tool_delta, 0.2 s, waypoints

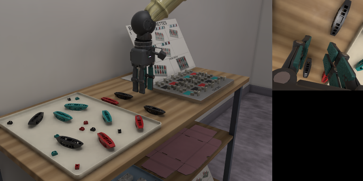R 23 334 927, -1 100 0, -60 0 -80, 40. Base. Camera 411, 0 35 93, 100 1 0

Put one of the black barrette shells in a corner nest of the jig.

R504502500500500500500 B500500500
